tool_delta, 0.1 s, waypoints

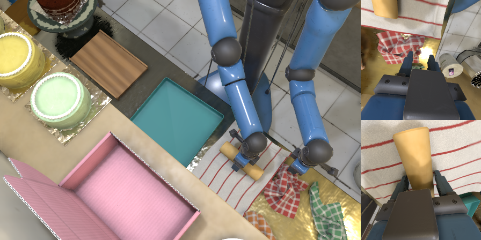R 180 1237 247, -9 99 -9, -67 -12 -73, 70. L 370 1156 212, 0 100 0, 68 1 73, 40. Base. Camera 2078, -5 94 33, 100 5 0

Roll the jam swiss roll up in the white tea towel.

R500500500 L500500500501500501500 B500500500
